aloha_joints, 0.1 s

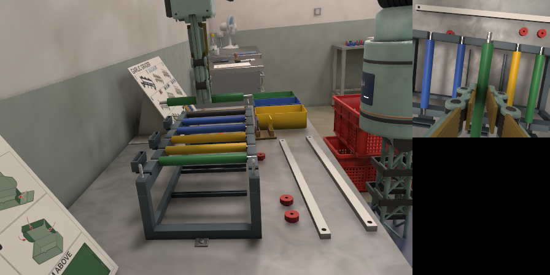R joints -41 47 86 -1 49 41, 694 571 229, -1 -2 -100, 0 100 -2, 19. Torso joints 235. Base. Camera 599 1302 372, 13 -94 -32, -99 -10 -9
[-0.713, 0.821, 1.494, -0.013, 0.847, 0.724, 0.11, 0.235, 0.000, 0.000, 0.000]

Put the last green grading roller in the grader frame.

[-0.757, 0.876, 1.406, -0.002, 0.861, 0.759, 0.06, 0.235, 0.000, 0.000, 0.000]
